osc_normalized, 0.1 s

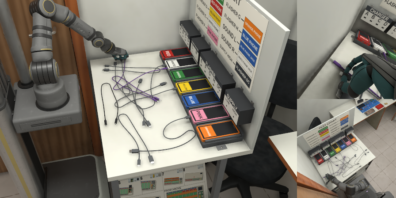R 416 308 809, 4 31 -95, 99 -14 -1, 2, tips 15 29 90, 17 49 92, 5 38 53. Base. Camera 255 -1138 1760, 16 74 -65, 97 -22 -1

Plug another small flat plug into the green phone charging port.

[0.000, 0.000, 0.000, 0.000, 0.000, 0.000, 0.99, 0.000, 0.000, 0.000, 0.000, 0.000, 0.000, 0.000, 0.000, 0.000, 0.000, 0.000, 0.000]
